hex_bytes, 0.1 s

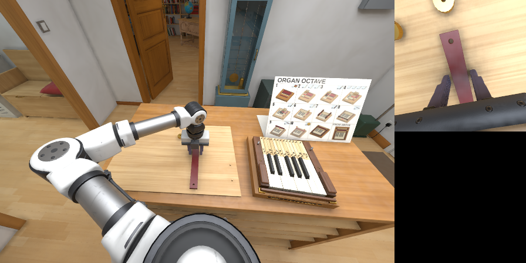R -7 532 393, 0 100 1, 100 0 -4, 39. Base. Camera 1458, 0 71 70, 100 0 0

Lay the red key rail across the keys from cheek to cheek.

800800800800800800FF3800800800
